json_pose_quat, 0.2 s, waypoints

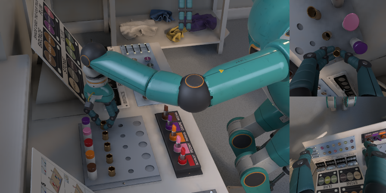R 385 -49 256, 0 0 -100, 0 100 0, 126, tips 0 -75 146, 12 74 147, -12 74 147. L 638 212 27, -4 1 -100, 94 -33 -4, 11, tips 0 14 146, 12 -15 147, -12 -13 147. Camera 518 1133 816, -1 -80 -60, -100 1 0
{"right": {"position": [0.385, -0.049, 0.256], "rotation": [0.000, -0.001, -1.000, 0.000], "gripper": 0.126, "thumb": [0.000, -0.075, 0.146], "index": [0.012, 0.074, 0.147], "middle": [-0.012, 0.074, 0.147]}, "left": {"position": [0.638, 0.212, 0.027], "rotation": [0.015, -0.816, -0.577, 0.015], "gripper": 0.011, "thumb": [0.000, 0.014, 0.146], "index": [0.012, -0.015, 0.147], "middle": [-0.012, -0.013, 0.147]}}

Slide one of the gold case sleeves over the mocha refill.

{"left": {"position": [0.638, 0.212, 0.031], "rotation": [0.014, -0.816, -0.578, 0.017], "gripper": 0.000, "thumb": [0.000, 0.008, 0.143], "index": [0.012, -0.010, 0.145], "middle": [-0.012, -0.007, 0.145]}}
